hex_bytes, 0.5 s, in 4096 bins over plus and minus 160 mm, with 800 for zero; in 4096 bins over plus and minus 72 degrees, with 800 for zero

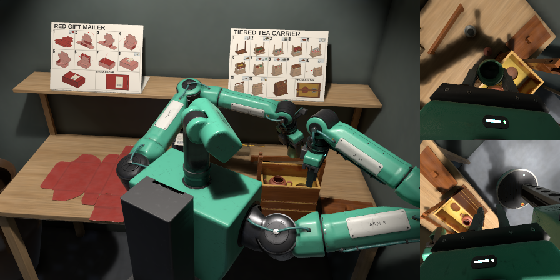R 330 730 887, 1 100 0, -51 1 -86, 30. L 351 833 1200, 32 93 18, 47 0 -88, 52. Base. Camera 1868, 1 55 84, 100 -1 0

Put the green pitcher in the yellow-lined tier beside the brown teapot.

8018057FF800800800BA66B5C689D17AC8018CF9DA800800800
